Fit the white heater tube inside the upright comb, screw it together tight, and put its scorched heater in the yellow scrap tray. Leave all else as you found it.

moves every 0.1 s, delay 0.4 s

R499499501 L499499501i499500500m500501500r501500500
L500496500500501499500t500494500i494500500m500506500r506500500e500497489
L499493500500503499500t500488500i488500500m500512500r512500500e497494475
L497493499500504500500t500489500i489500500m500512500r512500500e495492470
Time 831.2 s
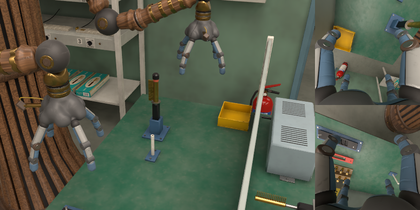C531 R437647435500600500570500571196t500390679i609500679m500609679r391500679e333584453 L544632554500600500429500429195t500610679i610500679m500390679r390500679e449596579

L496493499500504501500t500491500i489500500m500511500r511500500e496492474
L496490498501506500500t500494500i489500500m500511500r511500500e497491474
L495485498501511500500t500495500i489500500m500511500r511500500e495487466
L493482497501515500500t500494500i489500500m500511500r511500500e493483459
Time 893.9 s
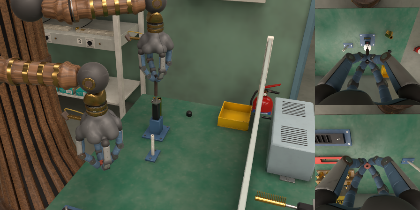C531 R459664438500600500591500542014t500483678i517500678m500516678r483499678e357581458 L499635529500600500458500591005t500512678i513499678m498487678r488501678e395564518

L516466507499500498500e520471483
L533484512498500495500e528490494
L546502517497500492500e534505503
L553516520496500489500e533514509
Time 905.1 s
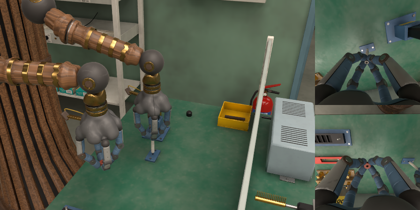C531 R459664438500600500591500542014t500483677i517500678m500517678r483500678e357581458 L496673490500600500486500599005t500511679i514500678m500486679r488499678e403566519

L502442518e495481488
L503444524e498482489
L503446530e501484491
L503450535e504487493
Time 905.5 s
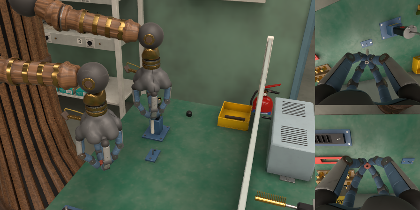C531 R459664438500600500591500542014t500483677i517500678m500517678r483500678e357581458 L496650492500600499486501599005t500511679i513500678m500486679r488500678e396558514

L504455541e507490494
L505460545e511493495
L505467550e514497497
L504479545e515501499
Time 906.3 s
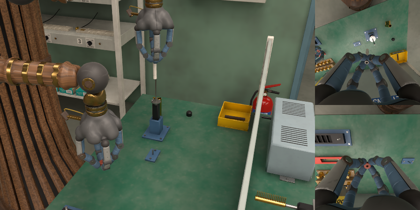C531 R459664438500600500591500542014t500483677i517500678m500517678r483500678e357581458 L498612519501600499486501599005t500511679i513500678m500486679r488500678e395548508

L500503501
hold
Li472501481m501531479r527500481
hold
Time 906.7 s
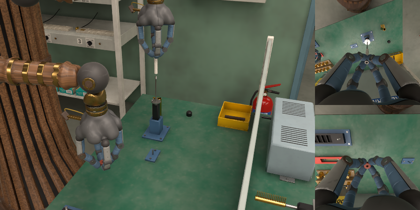C531 R459664438500600500591500542014t500483677i517500678m500517678r483500678e357581458 L499611529500600500486500599005t500511679i513500678m500486679r488500678e397550508

hold
L499501502
L499503502498500500500
L499503503
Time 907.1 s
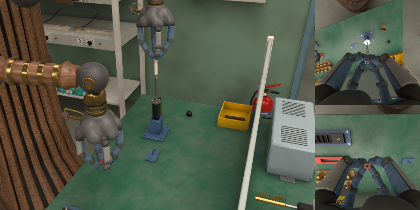C531 R459664438500600500591500542014t500483677i517500678m500517678r483500678e357581458 L500612529500600500486500599005t500511679i513500678m500486679r488499678e397550509

L499503503
L499504502
L500504501
L500503501
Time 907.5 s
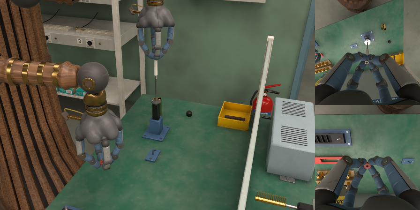C531 R459664438500600500591500542014t500483677i517500678m500517678r483500678e357581458 L499613529500600499486501599005t500511679i513500678m500486679r488499678e397550509

L500503501
L500503501
hold
hold
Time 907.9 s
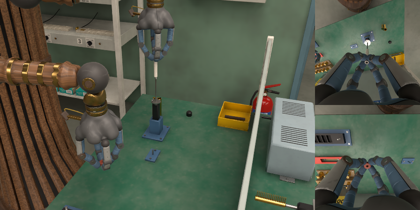C531 R459664438500600500591500542014t500483677i517500678m500517678r483500678e357581458 L499614529500600498486502599005t500511679i513500678m500486679r488499678e397551509

L499499502
hold
L500504501
Rt499518489i474501483m499477486 L500514501
L499524502e500508504
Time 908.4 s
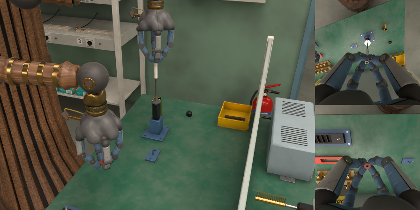C531 R459664438500600500591500542014t500483677i517500678m500517678r483500678e357581458 L499615529500600498486502599005t500511679i513500678m500486679r488499678e397552510

L499531502t501481488e500510506
Rt499518489 L500534501e500512508
Rt499518489 L500535501e501513508
Rt499518489 L499530502e501511507
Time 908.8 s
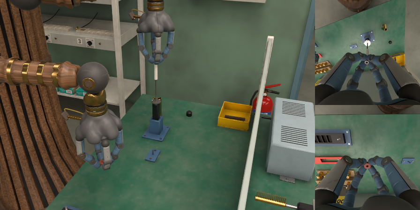C531 R459664438500600500591500542014t500483677i517500678m500517678r483500678e357581458 L499618529500600499486501599005t500511679i513500678m500486679r488499678e397553510

Rt499518489 L499521502e501508505
Rt499518489 L499513501
Rt499518489 L500509501
Rt499518489 L500506501
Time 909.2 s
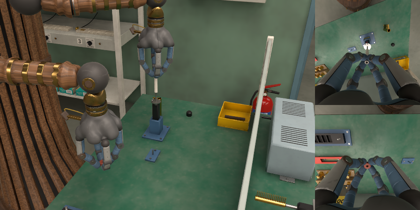C531 R459664438500600500591500542014t500483677i517500678m500517678r483500678e357581458 L499633529500600499486501599005t500511679i513500678m500486679r488499678e397558514

Rt499518489
Rt499518489
Rt499518489
Rt499518489
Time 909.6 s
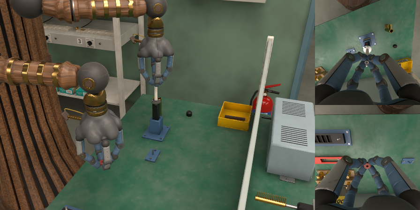C531 R459664438500600500591500542014t500483677i517500678m500517678r483500678e357581458 L499640529500600498486501599005t500511679i513500678m500486679r488499678e396561515

Rt499518489 Lt500490495i485500492m500516491r514500492
Rt499518489 L499499501500499500500t500501500i499500500m500501500r501500500
Rt499518489 Li501500500m500499500r499500500
Rt499518489 L500498502499501500500t500501499i501500499m500499499r499500499
Rt499518489 L500498502t500501499i501500499m500498499r498500499
Rt499518489 L500498501t500502499i502500499m500498499r498500499
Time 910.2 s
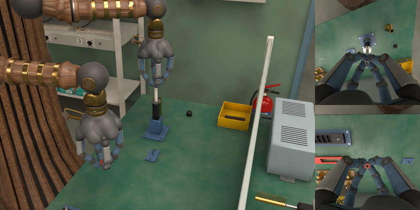C531 R459664438500600500591500542014t500483677i517500678m500517678r483500678e357581458 L499641529500600498486502599006t500511679i514500679m500486679r488500678e396561516

Rt499518489 L499493501t500510500i509500500m500492500r491500500
Rt499518489 L499484501t500513500i513500500m500489500r488500500
Rt499518489 L499473501i509500501m500492500r490500501e502490493
Rt499518489 L500464502e503485490
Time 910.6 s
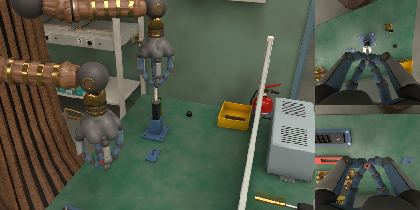C531 R459664438500600500591500542014t500483677i517500678m500517678r483500678e357581458 L499641529500600498486502599011t500514679i516500678m500483679r486500678e396561516

Rt499518489 L501467509500499500500e506489492
Rt499518489 L502481521501498500500e510497497
Rt499518489 L503500534501496500500e514506503
Rt499518489 L505517546500494501500e518513508
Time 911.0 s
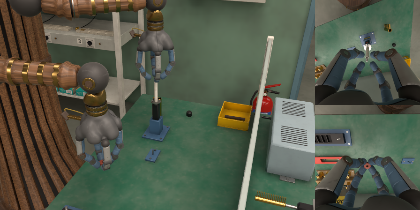C531 R459664438500600500591500542014t500483677i517500678m500517678r483500678e357581458 L499632529500600498486502599033t500526679i527500678m500474679r475500678e396559514

Rt499518489 L505531550500492501500e519518512
Rt499518489 L504541547501491500500e517521515
Rt499518489i474500483 L503548540501491500500e514521515
Rt499518489 L502553532501491500500e513519515
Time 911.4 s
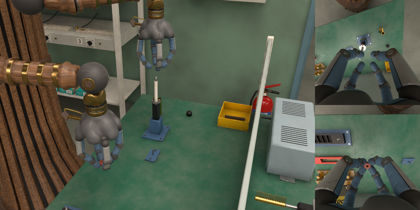C531 R459664438500600500591500542014t500483677i517500678m500517678r483500678e357581458 L500627539500600498482502598034t500527679i527500679m500474679r474500679e399557513

Rt499518489 L502555523501492500500e510517514
Rt499518489i474501483 L501554514501493499500e508515513
Rt499518489 L500545508500494499500
Rt499518489 L499531503
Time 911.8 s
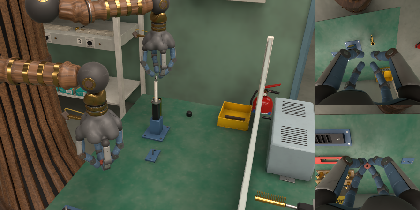C531 R459664438500600500591500542014t500483677i517500678m500517678r483500678e357581458 L502643556500600499471501596034t500527679i527500679m500474679r474500679e406565519

Rt499518489 L499517502500499499500
Rt499518489r528497481 L499506500
Rt499518489
Rt499518489
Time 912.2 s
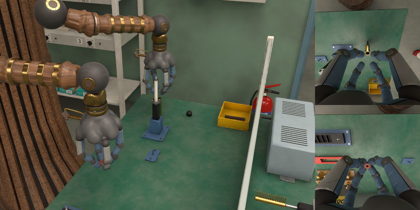C531 R459664438500600500591500542014t500483677i517499678m500517678r483500678e357581458 L503668564499600500460500592034t500527679i527500679m500474679r474500679e410572524

Rt499518489
Rt499518489 L500503501
Rt499518489 L499509501500499500500
Rt499518489 L499514501
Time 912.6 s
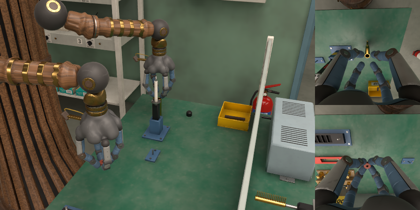C531 R459664438500600500591500542014t500483677i517499678m500517678r483500678e357581458 L503670564500600500459500591034t500527679i527500679m500474679r474500679e409574526

Rt499518489 L499517501500499500500
Rt499518489 L499516501
Rt499518489 L500512500
Rt499518489 L500507500e505500501
Rt499518489
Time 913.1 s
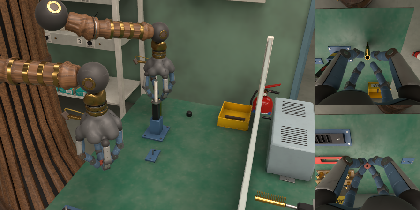C531 R459664438500600500591500542014t500483677i517499678m500517678r483500678e357581458 L503674564500600500459500591034t500527679i527500679m500474679r474500679e410575527

Rt499518489 L499500501
Rt499518489i474502483
Rt499518489
Rt499518489 Lt500495500i495500500m500504500r505500500
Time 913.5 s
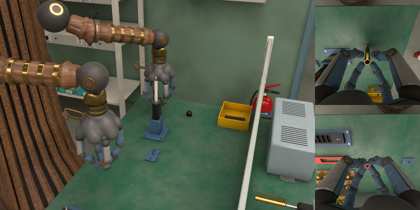C531 R459664438500600500591500542014t500483677i517499678m500517678r483500678e357581458 L503680563500600500458500591034t500527679i527500679m500474679r474500679e410576528

Rt499518489
Rt499518489 Li495500500m500504500r505500500
Rt499518489 Lt500495500i494500500m500505500r505500500
Rt499518489 Li494500500m500505500r505500500
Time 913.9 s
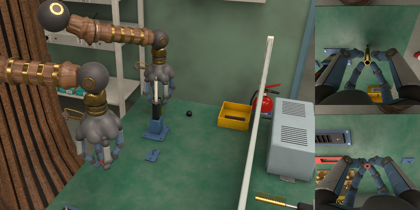C531 R459664438500600500591500542014t500483677i517500678m500517678r483500678e357581458 L503680564500600500458500591034t500527679i527500679m500474679r474500679e410576528

Rt499518489 Lt500495500i494500500m500505500r505500500
Rt499518489 Lt500495500i494500500m500505500r506500500
Rt499518489 Lt500497500i499500499m500505500r501500499
Rt499518489 Lt500496498i492500496m500506497r507500496
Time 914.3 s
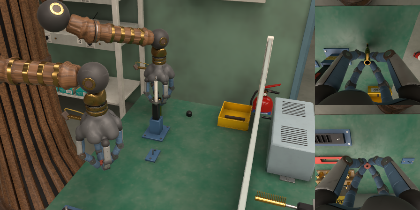C531 R459664438500600500591500542014t500483677i517500678m500517678r483500678e357581458 L503680564500600500458500591024t500521679i522500679m500478679r479500679e410576528

Rt499518489 Lt500489493i481500489m500517490r518500489
Rt499518489 Lt500482488i472500482m500526482r528500482
Rt499518489 Lt500481488i470500480m500528481r529500481
Rt499518489 L500494501
Rt499518489 L500485501i471500481
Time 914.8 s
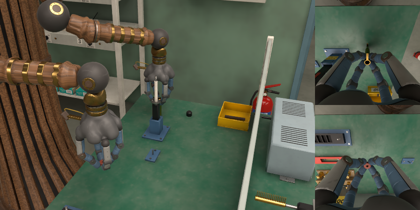C531 R459664438500600500591500542014t500483677i517500678m500517678r483500678e357581458 L503680564500600500458500591016t500517680i518500680m500482680r482500680e410576528

Rt499518489 L499471500
Rt499518489 L499456498e498486486
Rt499518489 L499445496e499481482
Rt499518489 L498441494e499479482
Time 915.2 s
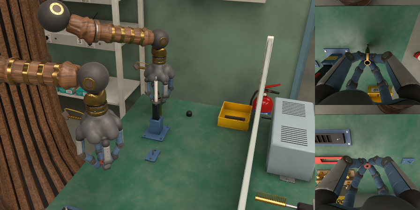C531 R459664438500600500591500542014t500483677i517500678m500517678r483500678e357581458 L503680564500600500458500591012t500516678i516500679m500484678r484500679e410576528

Rt499518489 L498440490e499478482
Rt499518489 L498440486e499477482
Rt499518489 L498442482e498476482
Rt499518489 L498444478e497474483
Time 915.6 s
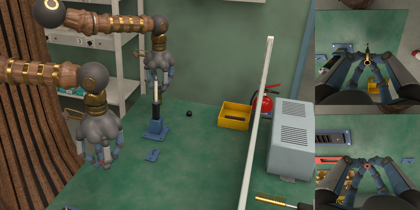C531 R459664438500600500591500542014t500483677i517500678m500517678r483500678e357581458 L503662563501600499458501591012t500516678i516500679m500484678r484499679e408570523

Rt499518489 L497447472e495473483
Rt499518489 L496450465e493472483
Rt499518489 L495457460e490473485
Rt499518489 L495466457e489475488
